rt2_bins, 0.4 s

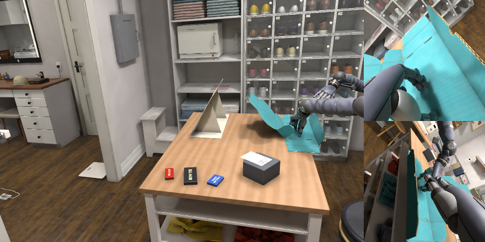R 424 -197 943, 41 12 -91, 31 92 26, 29, tips 55 104 75, 27 143 97, 4 153 102, -17 142 101, -40 123 85. L 571 41 858, 11 0 -99, -13 99 -2, 48, tips 15 -15 124, 24 -78 125, 7 -79 126, -10 -40 66, -22 -39 60. Base. Camera 725 1599 1523, 31 -88 -36, -95 -30 -7

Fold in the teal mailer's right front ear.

0 139 72 116 91 140 154 177 128 128 128 128 128 128 128 128 128 128 128 128 128 128 128 128 128 128 128 128 128 110 127 129 128 127 127 128 128 128 128 128 128 128 128 128 128 128 128 128
